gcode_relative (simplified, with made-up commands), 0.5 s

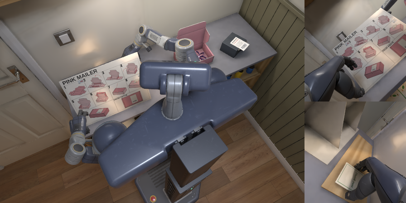R 644 -114 866, 1 1 -100, 9 100 1, 79, tips 15 2 125, 20 94 127, 4 96 125, -12 98 122, -28 98 106. L 340 292 986, 41 -14 -90, -85 29 -44, 65, tips 15 -7 124, 24 -87 125, 6 -86 125, -10 -40 66, -22 -39 60. Base. Camera -202 181 1961, 43 -21 -88, -51 -86 -4

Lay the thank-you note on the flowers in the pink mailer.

T1 G91 G1 X0.0 Y0.2 Z-2.9 A0.0 B0.0 C0.0 S74.8
T1 M100 (thumb) -0.2 12.4 -0.2
T1 M100 (index) 0.8 4.5 -0.9
T1 M100 (middle) 0.0 -10.6 0.0
T1 M100 (ring) 0.1 -12.0 -0.1
T1 M100 (little) 1.0 -6.5 3.7
T2 G91 G1 X0.0 Y0.0 Z0.0 A0.0 B0.0 C0.0 S64.8
